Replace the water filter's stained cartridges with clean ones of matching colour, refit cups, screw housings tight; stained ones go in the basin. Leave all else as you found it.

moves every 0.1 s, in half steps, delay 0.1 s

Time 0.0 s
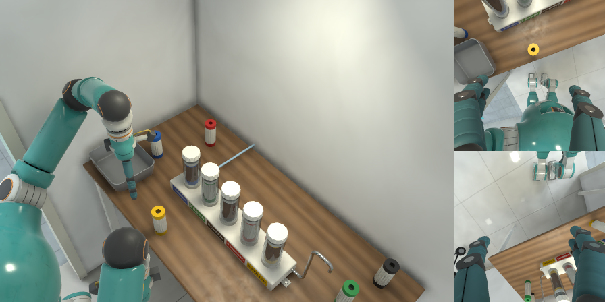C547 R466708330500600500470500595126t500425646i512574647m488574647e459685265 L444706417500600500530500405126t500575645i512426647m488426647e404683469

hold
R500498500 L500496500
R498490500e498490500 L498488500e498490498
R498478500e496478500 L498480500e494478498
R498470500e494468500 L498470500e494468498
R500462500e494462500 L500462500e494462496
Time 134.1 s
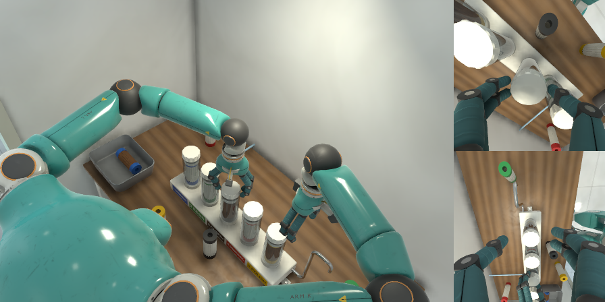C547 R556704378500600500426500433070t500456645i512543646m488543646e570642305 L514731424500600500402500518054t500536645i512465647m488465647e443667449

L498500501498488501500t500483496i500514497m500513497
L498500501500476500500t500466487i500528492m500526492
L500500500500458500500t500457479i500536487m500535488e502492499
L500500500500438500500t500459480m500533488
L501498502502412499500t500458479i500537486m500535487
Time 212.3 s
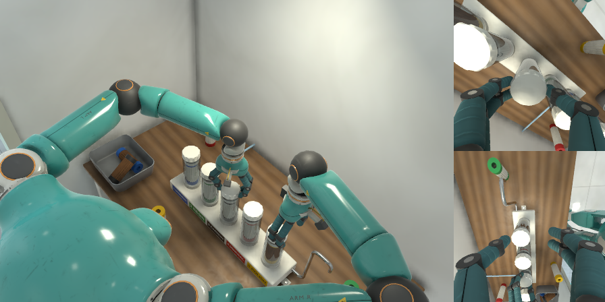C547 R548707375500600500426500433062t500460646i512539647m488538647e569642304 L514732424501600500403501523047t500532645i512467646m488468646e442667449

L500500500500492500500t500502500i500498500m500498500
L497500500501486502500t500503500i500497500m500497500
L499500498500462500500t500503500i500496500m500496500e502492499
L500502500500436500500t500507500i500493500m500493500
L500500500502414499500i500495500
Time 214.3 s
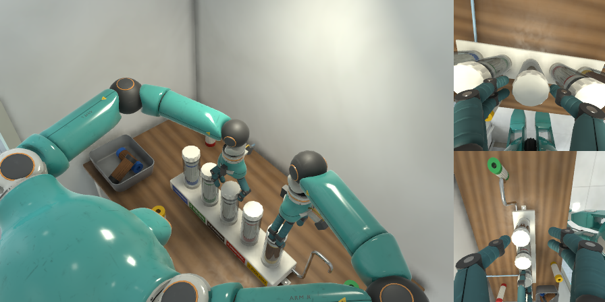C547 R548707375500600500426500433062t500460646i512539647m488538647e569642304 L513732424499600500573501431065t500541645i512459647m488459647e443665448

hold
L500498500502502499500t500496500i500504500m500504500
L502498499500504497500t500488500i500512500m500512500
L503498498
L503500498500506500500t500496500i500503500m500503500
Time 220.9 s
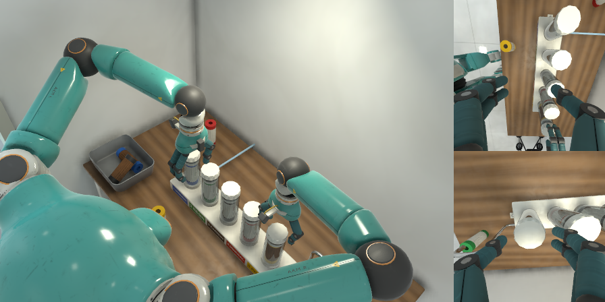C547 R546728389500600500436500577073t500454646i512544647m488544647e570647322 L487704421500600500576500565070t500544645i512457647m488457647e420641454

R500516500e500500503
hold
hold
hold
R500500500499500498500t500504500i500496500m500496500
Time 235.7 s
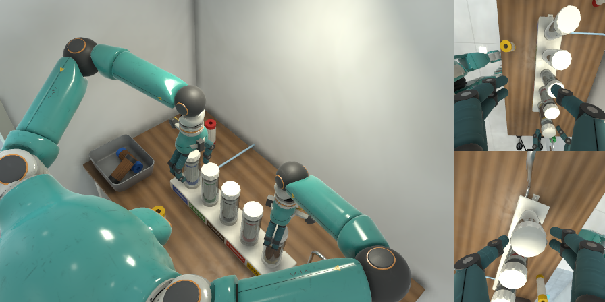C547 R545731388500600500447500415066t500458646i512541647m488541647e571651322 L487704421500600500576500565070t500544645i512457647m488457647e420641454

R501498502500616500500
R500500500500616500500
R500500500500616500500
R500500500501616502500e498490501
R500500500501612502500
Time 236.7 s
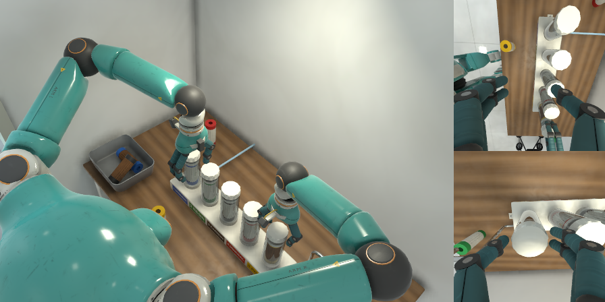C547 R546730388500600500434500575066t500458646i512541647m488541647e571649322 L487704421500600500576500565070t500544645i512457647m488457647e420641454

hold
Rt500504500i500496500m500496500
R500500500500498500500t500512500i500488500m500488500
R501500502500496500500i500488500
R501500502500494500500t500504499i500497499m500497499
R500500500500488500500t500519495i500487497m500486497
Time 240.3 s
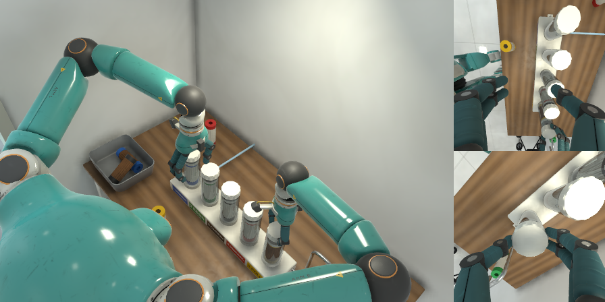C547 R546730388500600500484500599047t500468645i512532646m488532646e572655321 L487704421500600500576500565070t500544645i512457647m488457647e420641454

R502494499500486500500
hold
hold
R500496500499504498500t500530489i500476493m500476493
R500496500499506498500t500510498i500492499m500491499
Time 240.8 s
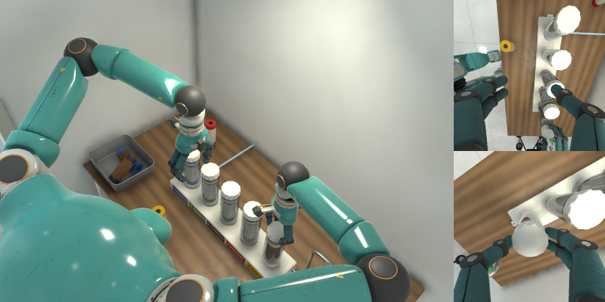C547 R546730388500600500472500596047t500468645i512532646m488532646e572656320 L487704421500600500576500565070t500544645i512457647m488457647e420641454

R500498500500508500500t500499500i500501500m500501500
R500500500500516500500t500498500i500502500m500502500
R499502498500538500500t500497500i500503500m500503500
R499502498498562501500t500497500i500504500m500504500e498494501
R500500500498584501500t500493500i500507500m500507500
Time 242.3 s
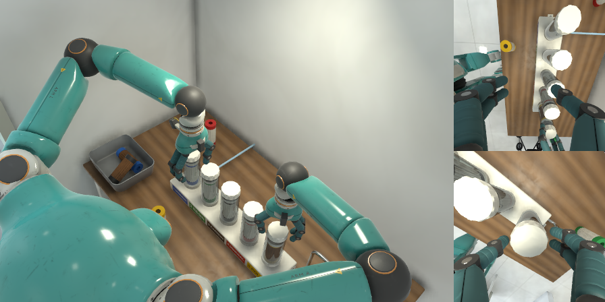C547 R546730388500600500598500480066t500458645i512541647m488541647e572653321 L487704421500600500576500565070t500544645i512457647m488457647e420641454

hold
R500500500500502500500
hold
R500500500
Rt500504500i500496500m500496500
R500500500500498500500t500512500i500488500m500488500
R498498501t500512500i500488500
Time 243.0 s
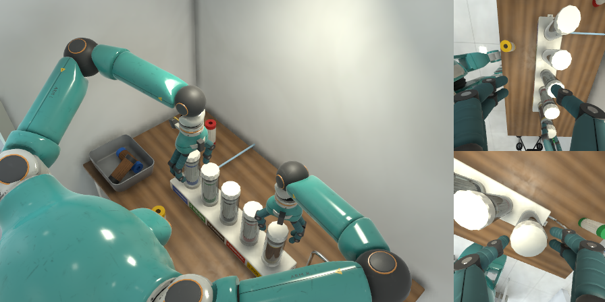C547 R546730388500600500595500469065t500458645i512541647m488541647e572653321 L487704421500600500576500565070t500544645i512457647m488457647e420641454

R498498501500496500500t500505500i500496500m500496500
R501498502502494499500t500518495i500488497m500489497
R501498502502488499500t500534487i500475492m500476492
R500498500500478500500t500543479i500466488m500467488
R500496500500458500500i500468489
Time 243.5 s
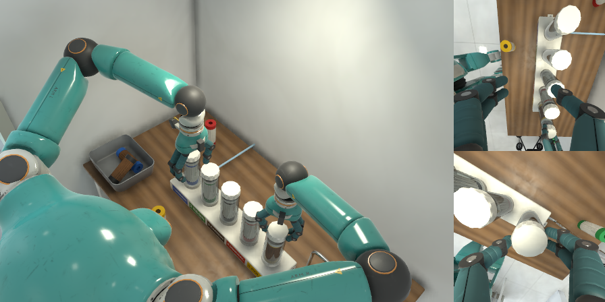C547 R545730389500600500597500475048t500467645i512532646m488532646e572653321 L487704421500600500576500565070t500544645i512457647m488457647e420641454

R501494502500438497500t500544478i500464487m500465487
R501492502500420497500t500543480i500465488m500466488e499494498
R501492502500408497500t500542480e499496498
R501492502502404499500t500541481i500466488m500467488e499496496
R501492502502404499500
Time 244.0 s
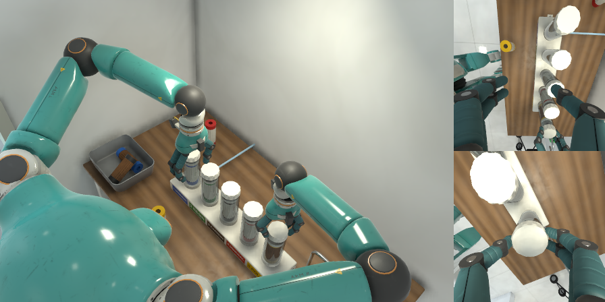C547 R545730388501600500593499536047t500468644i512532646m488531646e572654321 L487704421500600500576500565070t500544645i512457647m488457647e420641454

R501492502503404498500t500540482i500467489m500468489
R501492502503402498500
R501492502502404499500
R500492503502408499500t500539483e499496498
R500492503502420499500e499494498
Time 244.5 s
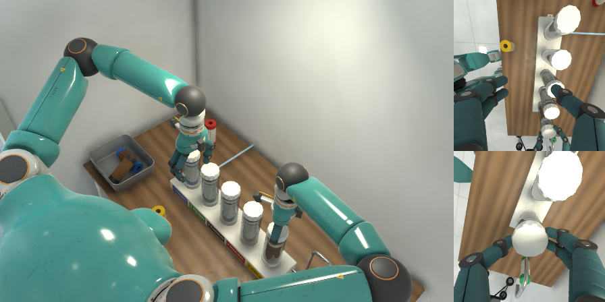C547 R546730388500600502529498596047t500468644i512532647m488531646e572655320 L487704421500600500576500565070t500544645i512457647m488457647e420641454

R499500498499438498500e502500499
R500504497500464500500
R499502498500488500500
Rt500538484i500468489m500469490
hold
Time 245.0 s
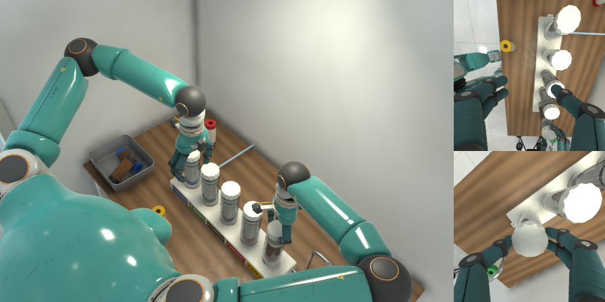C547 R546729389499600502482498598047t500468644i512532646m488532646e572655319 L487704421500600500576500565070t500544645i512457647m488457647e420641454

R500496500
R500484500
R500468500
R500448500
R500430500
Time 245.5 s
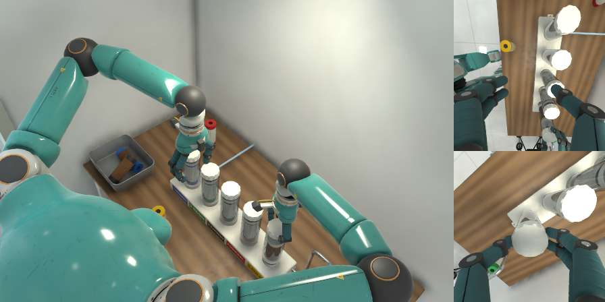C547 R546725389499600502483498598047t500468644i512532646m488532646e572653319 L487704421500600500576500565070t500544645i512457647m488457647e420641454

R500424500
R500424500e491466492
R500422500e491466494
R500424497500504500500e491468494
R500436487498522501500e493474488
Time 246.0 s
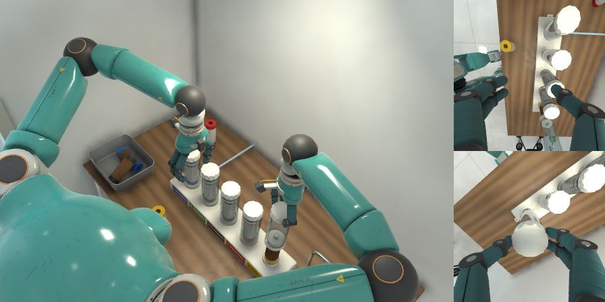C547 R546705389500600502483498598047t500468644i512532646m488532646e570645317 L487704421500600500576500565070t500544645i512457647m488457647e420640454

R501442477500548500500e493472473
R499464458500578503500
R500482446498598504500
R502494442497604502500
R501500447498598501500
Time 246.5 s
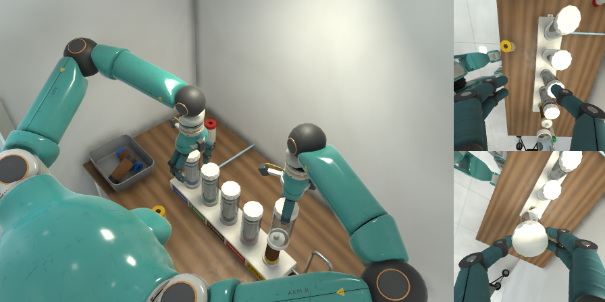C547 R545693380499600502537499593047t500468644i512532646m488532646e569639308 L487704421500600500576500565070t500544645i512457647m488457647e420641454

R500508460500584503500e494496455
R501518472500574503500e493496470
R501534477497582502500e498502477
R501548477497598502500
R501556477497606502500
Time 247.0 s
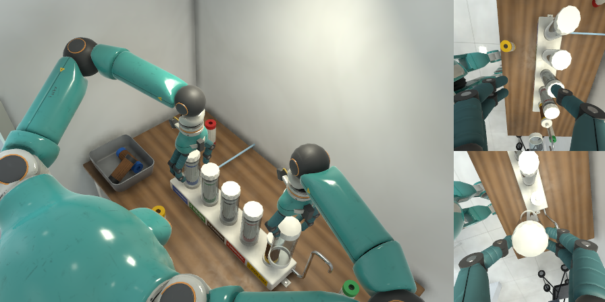C547 R546697370499600501593500536047t500468644i512532646m488532646e567638297 L487704421501600500576500565070t500544645i512457647m488457647e420640454

R501556477498610501500
R501556477498612501500
R499556476497612500500e500510487
R499556476497612500500e499504486
R499554478498612501500
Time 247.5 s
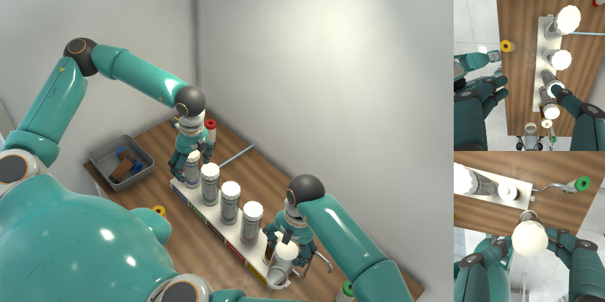C547 R546713363499600500578501437047t500468644i512532646m488532646e568642293 L487704421500600500576500565070t500544645i512457647m488457647e420641454

R501554477498612501500
R501556477497612500500
R500556480497612500500
R501556482497610500500
R501554484497604500500e506514501
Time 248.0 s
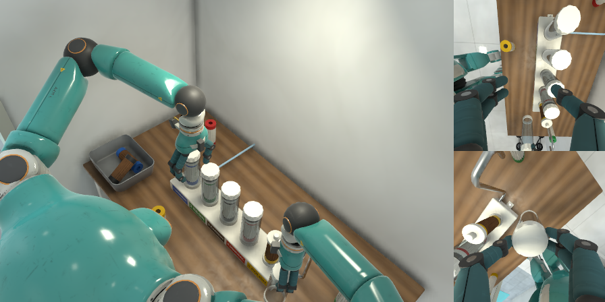C547 R546728357499600499484499401047t500468644i512532646m488532646e568646290 L487704421500600500576500565070t500544645i512457647m488457647e420641454

R499550488499592498500e504508509
R498540494499558498500e506510511
R500530497500524500500
R500526497
R500518500
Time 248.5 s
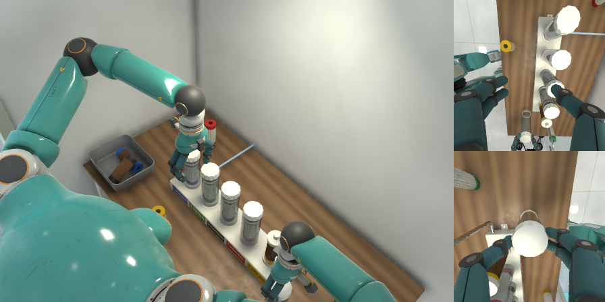C547 R545741354498600498426498432047t500468644i512532646m488532646e570650292 L487704421500600500576500565070t500544645i512457647m488457647e420641454

R500508500500500500500
R500502500
hold
R500502500
Rt500529490i500475492m500476493
Rt500510498i500491499m500492499
Rt500499500i500501500m500501500
R500500500500498500500t500498500i500502500m500502500
Rt500497500i500503500m500503500
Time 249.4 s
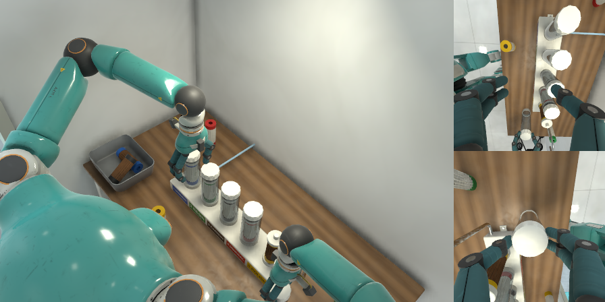C547 R545743354498600498426498433050t500466645i512534647m488533647e570651293 L487704421500600500576500565070t500544645i512457647m488457647e420641454

R502500499500498500500t500497500i500504500m500504500
R502498499t500490501i500510500m500510500
R500486500t500492501i500508500m500508500
R500470503i500505500
R500454513
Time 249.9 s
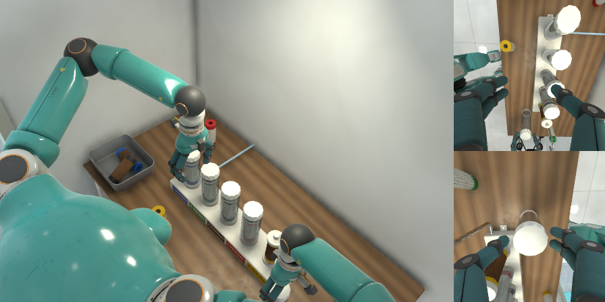C547 R546741354498600498427498432068t500457645i512542647m488542647e570650292 L487704421500600500576500565070t500544645i512457647m488457647e420641454

R499444526
R501450544
R500460564502500499500
R499468583502502499500e507486577
R499470596
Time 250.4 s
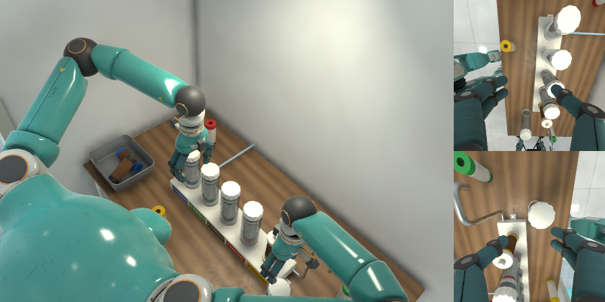C547 R546728366499600499427499432069t500456645i512543647m488543647e570647298 L487704421500600500576500565070t500544645i512457647m488457647e420641454

R499472596502502499500
R498476588
R499482566
R500488540
R501494519
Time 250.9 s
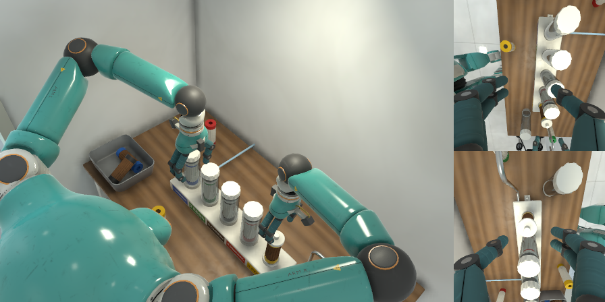C547 R546722388500600499426499433069t500456645i512543647m488543647e570645319 L487704421500600500576500565070t500544645i512457647m488457647e420641454

hold
hold
hold
R500512497t500503500i500498500m500498500
R500526497t500515498i500489499m500489499
R502548499t500504500i500497500m500497500
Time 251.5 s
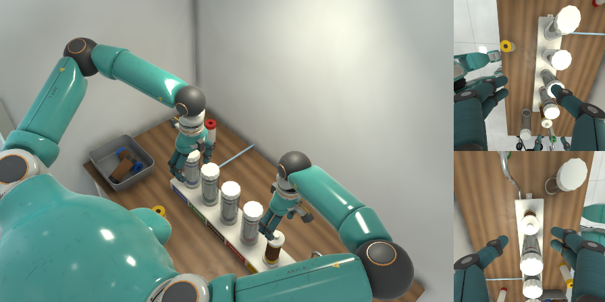C547 R546723389500600500426500433068t500458645i512542647m488542647e570645321 L487704421500600500576500565070t500544645i512457647m488457647e420641454

R502562499502502499500t500516497i500487498m500487498
R502558499t500495501i500502501m500502501
R502544499i500503500
R502530499m500506501
R500520500e499502508
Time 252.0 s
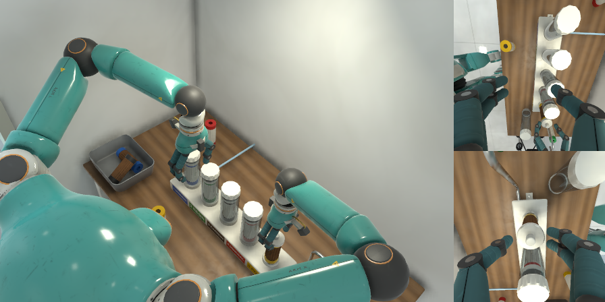C547 R546737389500600500425500434057t500463645i512537647m488537647e571652323 L487704421500600500576500565070t500544645i512457647m488457647e420641454

R500510500t500498500
hold
R500500500
hold
Rt500504500i500496500m500496500
Rt500512500i500488500m500488500
Rt500512500m500488500
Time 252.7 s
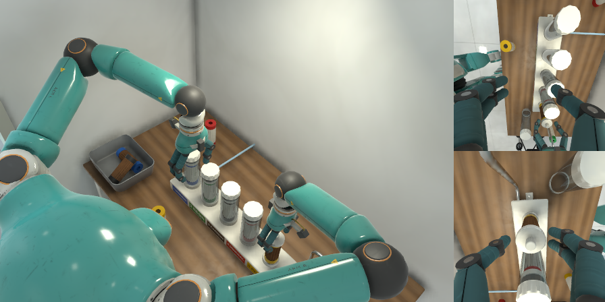C547 R546739389500600501425501434059t500461646i512538646m488538647e571652324 L487704421500600500576500565070t500544645i512457647m488457647e420641454

Rt500512500i500488500m500488500
Rt500503499i500498500m500498499
Rt500509497i500495499m500494498
Rt500515495i500490497m500489497
Rt500517495i500488497m500486497
R500498500t500518495i500486496m500484496
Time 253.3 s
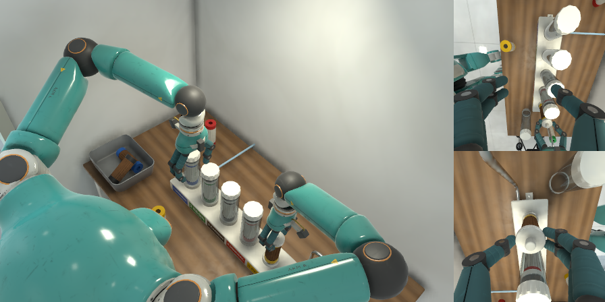C547 R546739389500600500425500434042t500471645i512529646m488530647e571652324 L487704421500600500576500565070t500544645i512457647m488457647e420641454

R500488500i500487497 L504502495494500495500
R500476500 L509504488485500486500
R496466501 L517510480470498473500
R491458502 L526516471454498462500
R480450503 L531522465444500452500
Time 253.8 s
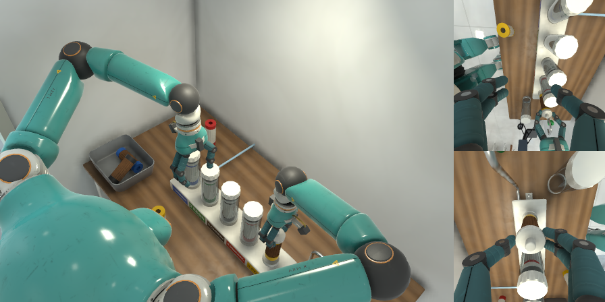C547 R546733389500600501425500434041t500471645i512529646m488530647e571650323 L491706417515597483575500566070t500544645i512457647m488457647e415645457

R464444505 L535524459441500447500
R443444507 L533522461442498448500
R429446508 L529518466449498455500
R419448508 L522514476463500467500
R416448507e475462543 L514508485477500479500
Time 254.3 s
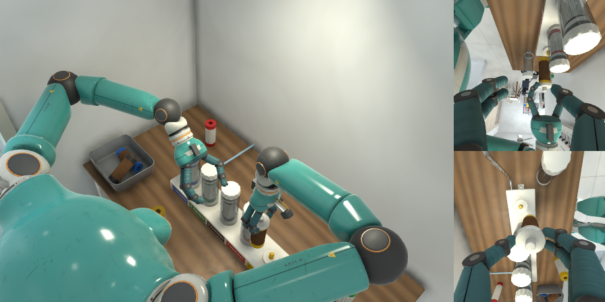C547 R532718391500600501425501434041t500471645i512529646m488530647e568643327 L500710406552563442574500567070t500544645i512457647m488457647e399672462

R419450508 L507506492488500491500
R428456506
R449470505
R470480503 L500500500
R487490502
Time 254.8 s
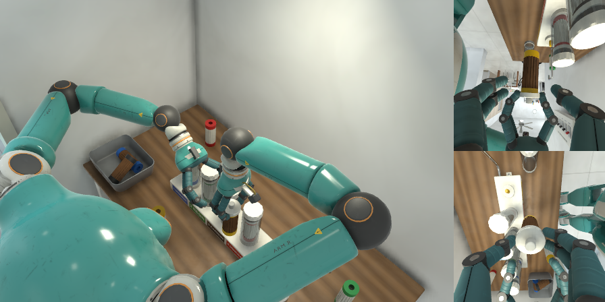C547 R513707393501600501425501434041t500471645i512529646m488530647e562635337 L501711405556555438574501567070t500544645i512457647m488457647e397679461

hold
R500500500
hold
hold
L507506492499500498500
L514514482
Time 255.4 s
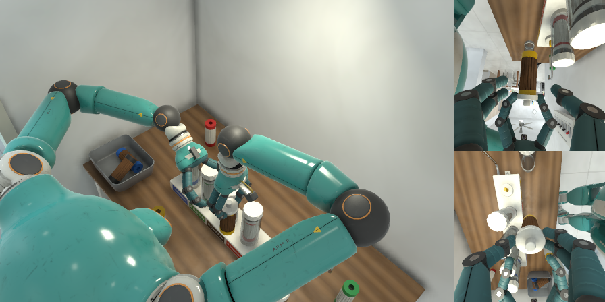C547 R512707393500600501425501434041t500471645i512529646m488530647e561634338 L501711405555555438574501567070t500544645i512457647m488457647e397679461

L528528467
L543540453
L539540456
L527528470502500499500
L515514484
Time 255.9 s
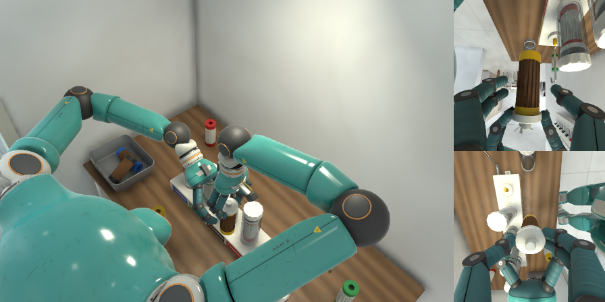C547 R512707393500600501425501434041t500471645i512529646m488530647e561634338 L509718396556554437575501567070t500544645i512457647m488457647e407684460

hold
hold
Rt500518495i500486497m500484496 Lt500498500i500502500m500502500
Rt500531487i500476492m500474491 Lt500490500i500510500m500510500
Rt500542477i500466486m500463485 Lt500488500i500512500m500512500
Rt500543477i500466486 Lt500488500i500512500m500512500
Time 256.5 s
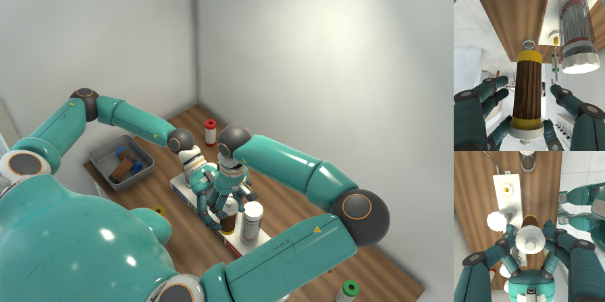C547 R512707393500600501425501434040t500471645i512528646m488530646e561634338 L511720394556554438575500567065t500542645i512459647m488459647e410684459

Ri500466486m500462485 Lt500488500i500512500m500512500
Lt500488500i500512500m500512500
Lt500492499i500506499m500507499
Lt500480492i500516495m500515495
Lt500466482i500528489m500526489
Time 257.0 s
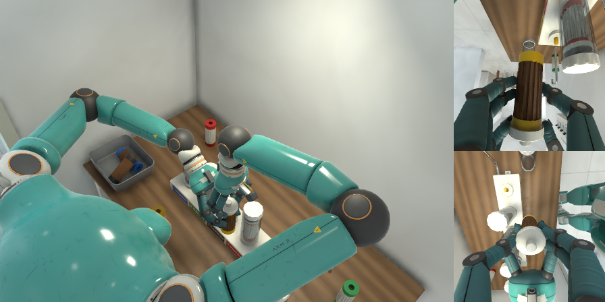C547 R512707393500600501425501434039t500473644i512527646m488530646e561634338 L511720394556554437575500567036t500527646i512473647m488474647e410684459

R500496500 L500504500t500463479i500531487m500529487
R500492500 L500508500t500460478i500535485m500533486
R500490500 L498512501t500460477i500537484m500533485
R500486500 L498516501m500534485
R500484500 L498518501
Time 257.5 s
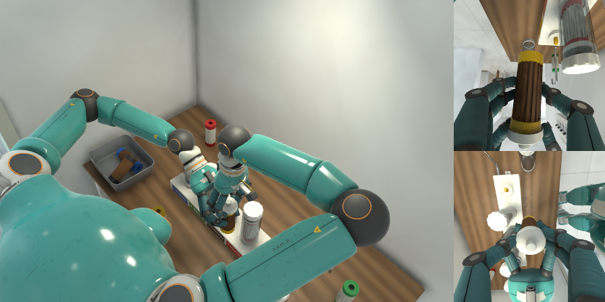C547 R512706393500600501425501434039t500473644i512527646m488530646e561634338 L512721394556554437575499567032t500524644i512473646m488476646e410685459

R500488500 L500512500t500461478m500529487
R500492500 L499510498t500466483i500533487m500524490
Lt500471487i500529490m500520493
L500500500t500472488i500528490m500519493
hold
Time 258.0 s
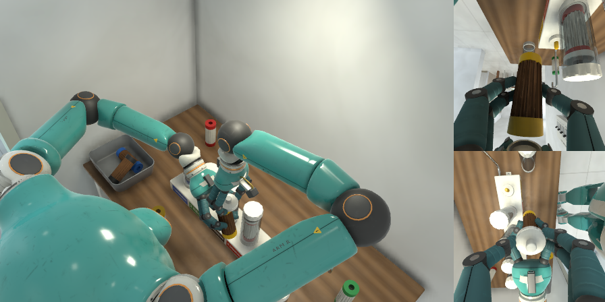C547 R512703393500600501425501434039t500473644i512527646m488530646e561633337 L511724394556554438574500567031t500524644i512473647m488478646e410687459

hold
R512502496 L492500509
R527502490 L479500523498498501500
R550504480 L463500540497494510500t500473488i500527490m500519493
R573506474 L446500555497490520500e446468510
R586508469 L433500564498486531500
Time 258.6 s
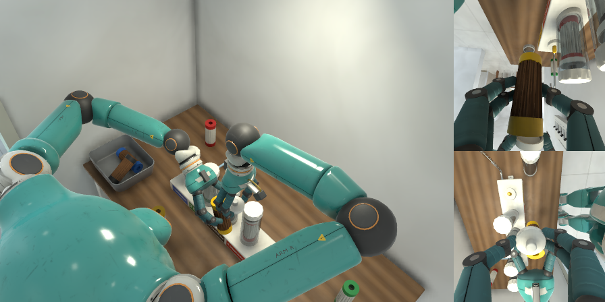C547 R518703390500600501425501434039t500473644i512527646m488530646e564634332 L507725399556555438573503568031t500524644i512473647m488478646e404686460

R594508465e517512423 L428502568498480541500t500471487i500529489m500520492
R595506464499498498500 L426506568499476546500
R595506464 L424508569499474546500t500468484i500532487m500523490
R595508464 L426510568501472544500t500464481i500535485m500526489
R597508466 L427510569501470544500t500463480i500536484m500528488
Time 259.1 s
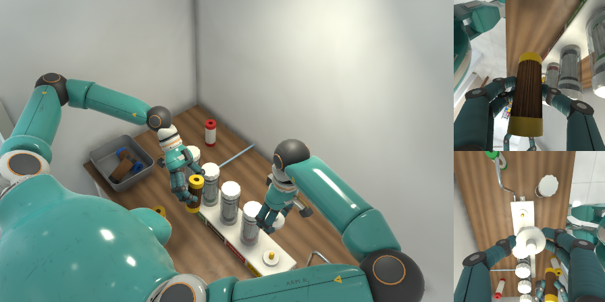C547 R543706381500600500426500433039t500473644i512527646m488530646e568639311 L487726417543573447553527580031t500524644i512473647m488478646e389672461

R597508466 L426510568504470542500
R595508464 L426510568505470541500m500527488
R595506464 L426514568507468540500
R594506465 L426518568507466540500
R589506469e497504480 L427520566509466538500
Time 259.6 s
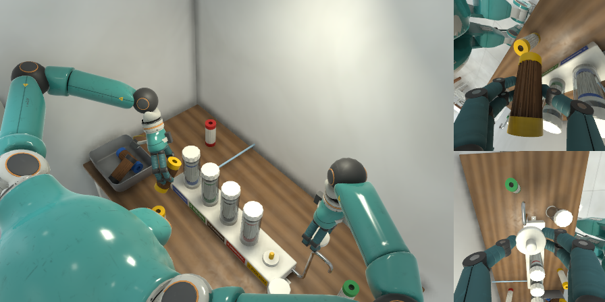C547 R570708371500600500426500433039t500473644i512527646m488530646e569643296 L466730436525588460514538592031t500524644i512473646m488479646e378662459

R579506472e498502487 L428520568513466538500t500467484i500533487m500524491
R555504480499500498500e500504493 L427522566515466536500t500464481i500536485m500527489
R535502487e500504497 L429522565515464534500
R516502495 L427524566517464533500t500466483i500534486m500525490
L427522566518464531500t500471487i500530488m500520492
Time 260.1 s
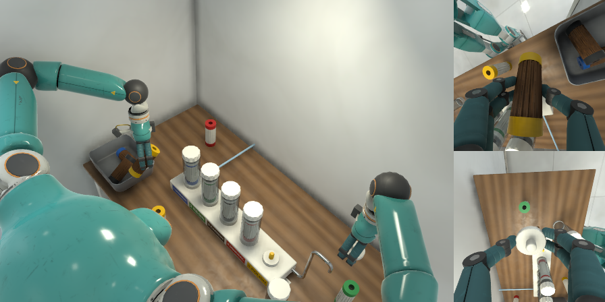C547 R588709364500600500426500433039t500473644i512527646m488530646e568644293 L445736455503597475471525592031t500524644i512473647m488479646e372658457

L427524566520462530500t500473488i500528489m500519493e492492496
L429522565521464529500
L429522565518474521500t500474490i500527490m500518494
Rt500541479m500461484 L427524566512484513500t500470486i500531488m500521492
L428522564505492506500t500473489i500528490m500518493
